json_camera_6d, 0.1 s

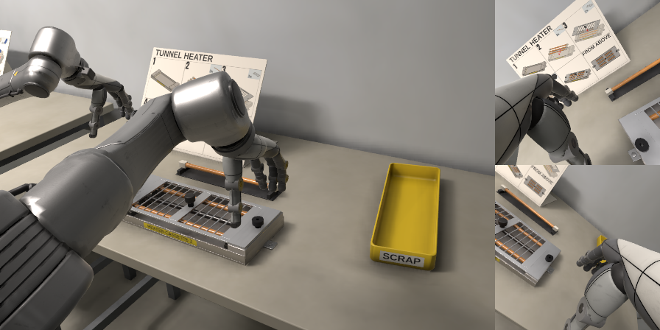R 5 58 796, 6 89 46, 49 -42 76, 104, tips 9 -10 133, 25 112 135, 7 113 135, -11 113 131. L -324 -100 1162, 6 89 46, -49 42 -76, 104, tips 9 10 133, 25 -112 135, 7 -113 135, -11 -113 131. Base. Camera 605, -6 -89 -46
{"right": {"position": [0.005, 0.058, 0.796], "rotation": [-0.869, -0.179, 0.462, 0.492, -0.423, 0.761], "gripper": 0.104, "thumb": [0.009, -0.010, 0.133], "index": [0.025, 0.112, 0.135], "middle": [0.007, 0.113, 0.135], "ring": [-0.011, 0.113, 0.131]}, "left": {"position": [-0.324, -0.100, 1.162], "rotation": [0.869, 0.178, -0.461, -0.491, 0.425, -0.761], "gripper": 0.104, "thumb": [0.009, 0.010, 0.133], "index": [0.025, -0.112, 0.135], "middle": [0.007, -0.113, 0.135], "ring": [-0.011, -0.113, 0.131]}, "base": [0.000, 0.000, 0.000]}

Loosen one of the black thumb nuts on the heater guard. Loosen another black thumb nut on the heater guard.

{"right": {"position": [0.004, 0.058, 0.796], "rotation": [-0.869, -0.179, 0.462, 0.492, -0.423, 0.761], "gripper": 0.104, "thumb": [0.009, -0.010, 0.133], "index": [0.025, 0.112, 0.135], "middle": [0.007, 0.113, 0.135], "ring": [-0.011, 0.113, 0.131]}, "left": {"position": [-0.324, -0.100, 1.162], "rotation": [0.869, 0.180, -0.461, -0.491, 0.423, -0.761], "gripper": 0.104, "thumb": [0.009, 0.010, 0.133], "index": [0.025, -0.112, 0.135], "middle": [0.007, -0.112, 0.135], "ring": [-0.011, -0.113, 0.131]}, "base": [0.000, 0.000, 0.000]}
